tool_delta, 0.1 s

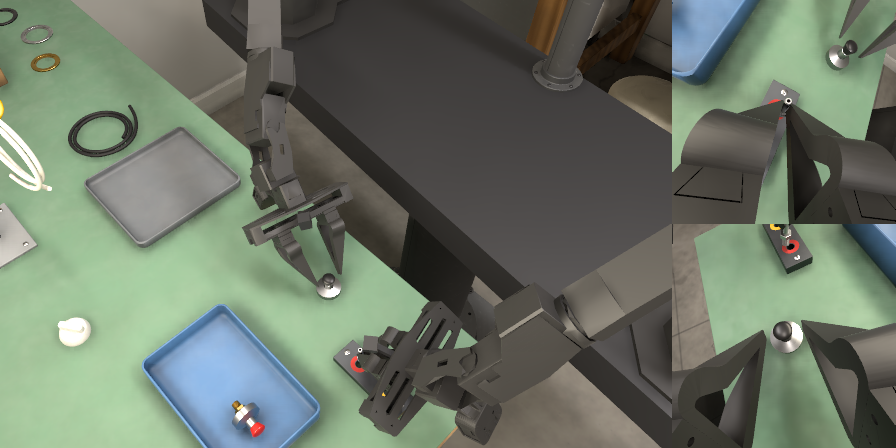R -11 673 423, 38 71 -60, -84 -1 -55, 35. L 43 666 296, -47 77 43, 56 -12 82, 5. Camera 706, 1 80 60, 100 -1 0

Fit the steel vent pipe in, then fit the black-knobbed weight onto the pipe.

R499501503500500500497 L500500500500500500495
